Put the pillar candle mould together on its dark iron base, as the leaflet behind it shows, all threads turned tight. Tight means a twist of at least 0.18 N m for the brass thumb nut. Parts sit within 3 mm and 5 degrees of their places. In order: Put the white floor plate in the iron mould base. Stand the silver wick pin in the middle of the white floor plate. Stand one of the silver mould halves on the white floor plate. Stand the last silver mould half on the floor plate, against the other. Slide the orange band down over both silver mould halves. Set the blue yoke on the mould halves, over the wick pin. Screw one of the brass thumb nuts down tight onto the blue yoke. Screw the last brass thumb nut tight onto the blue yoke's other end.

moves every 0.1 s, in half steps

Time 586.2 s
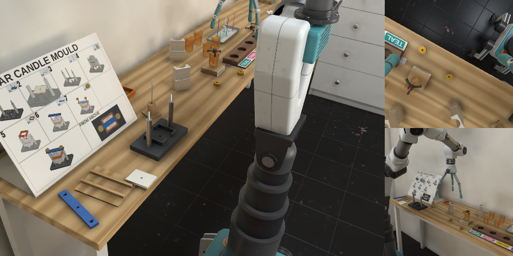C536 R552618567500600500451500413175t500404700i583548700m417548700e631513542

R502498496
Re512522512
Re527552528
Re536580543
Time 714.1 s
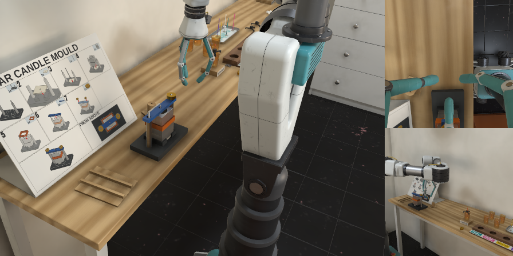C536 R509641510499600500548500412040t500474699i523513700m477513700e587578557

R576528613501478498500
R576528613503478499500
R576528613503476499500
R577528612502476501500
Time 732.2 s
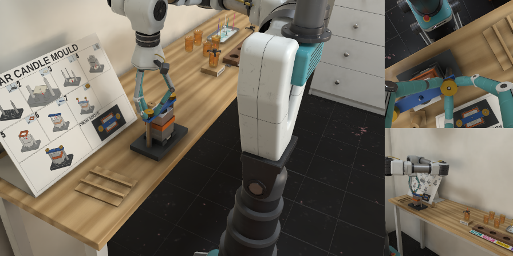C536 R481644464501600500400501504022t500483698i515508699m485509699e520581543

R502498496502642501500
R502498496502642501500
R500498496500642500500
R499498497500642500500e508500506
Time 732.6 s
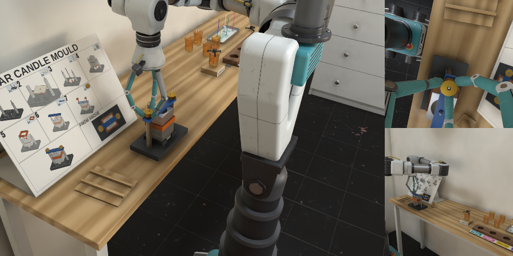C536 R481644464500600500435500576022t500483698i515508699m485509699e520582542

R499498497500642500500
R499498497500642500500
R499498497500642500500
R499498497500642500500
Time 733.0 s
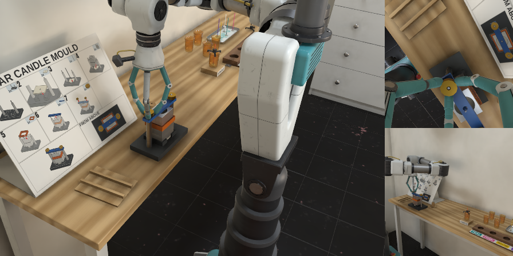C536 R481644464500600499512501599022t500483699i515508699m485509699e520582543

R499498497500642500500
R499498497500642500500
R499498497502642501500e505498504
R501498498502642501500
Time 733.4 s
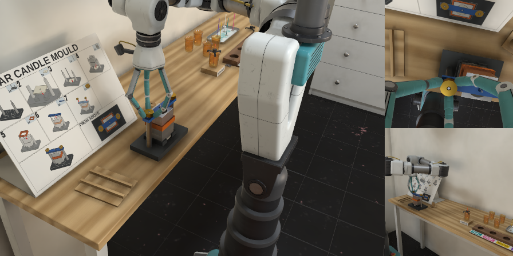C536 R481644464500600500581500558022t500483698i515508699m485509699e520583543

R499498497502642501500
R501498498500642500500
R501498498500642500500
R501498498500642500500
